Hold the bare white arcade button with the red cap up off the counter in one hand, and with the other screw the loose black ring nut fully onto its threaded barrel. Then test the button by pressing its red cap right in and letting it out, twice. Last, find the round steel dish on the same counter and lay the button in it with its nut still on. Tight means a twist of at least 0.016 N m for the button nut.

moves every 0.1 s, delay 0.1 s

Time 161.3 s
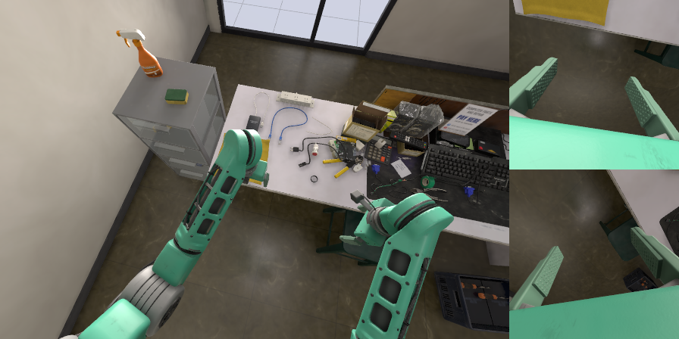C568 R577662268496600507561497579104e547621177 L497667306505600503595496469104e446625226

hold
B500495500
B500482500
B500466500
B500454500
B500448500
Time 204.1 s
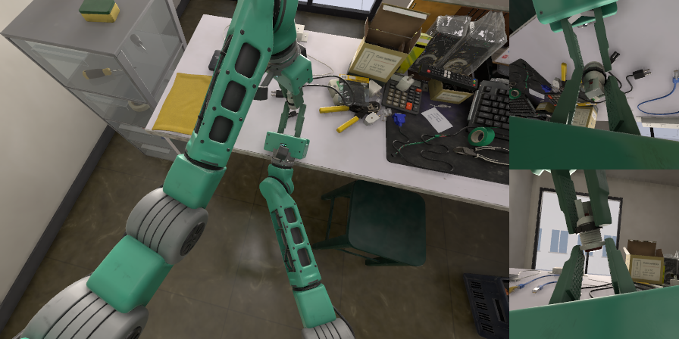C568 R529605342519442580586470458031e540631200 L526604337534594507451512586033e464589260

L499500500520556504500
L499501500520556504500
L499500501520556504500
L499500501520556505500
L499500501520555505500
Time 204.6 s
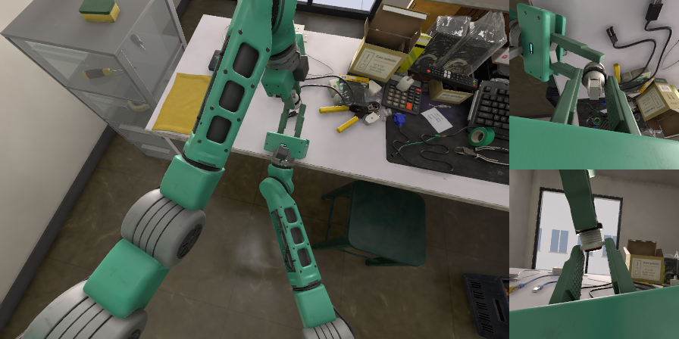C568 R529605342519442580586470458031e540631200 L527604337534594507545477586033e464588259

L499500501520555504500
L499501500520556504500
L499501500520555505500
L499500501520555505500
L499500501520555504500
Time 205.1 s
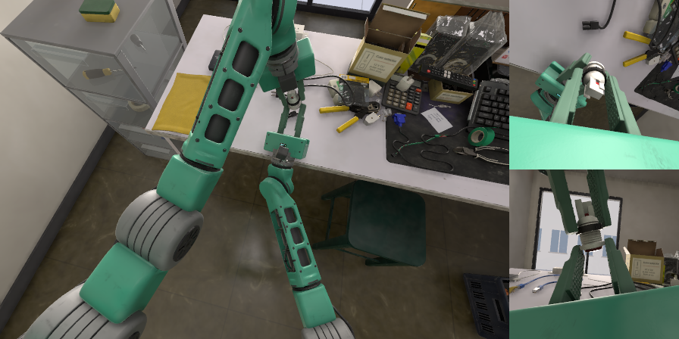C568 R529605342519442579586471458031e540631200 L527604337534594507594467491033e463585258

L499500501520556504500
L499501501520555504500
L499500501520555504500
Re500500501 L499500501520555504500e498491496
L500500501520555504500
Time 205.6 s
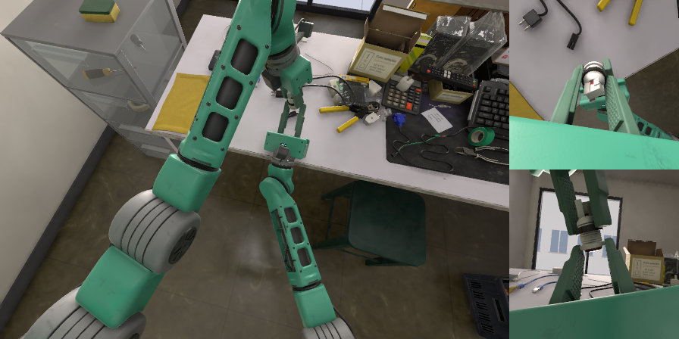C568 R529605342519442579586471458031e540631200 L527604337534594506541491409033e463582257

L499500500520555504500
L500500500521556504500
L500500500521556504500
L500501501520555504500
L499500501520556504500
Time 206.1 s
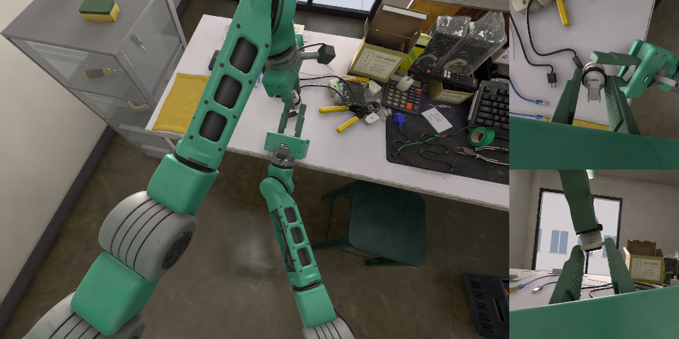C568 R529605342519442579586471458031e540631200 L527604337534594507456522413033e462580256

L499500501519552504510
L499500500512534503500
L500500500505514501500
hold
L500500500
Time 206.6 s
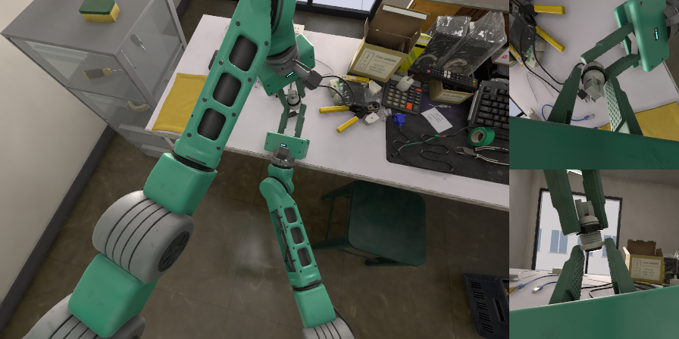C568 R529605342519442579586471458031e540631200 L526604337534594507415534459040e462578256

hold
L500500500499496500500
L500500500492478499500
L500500500485458497500
L500500500481447496500
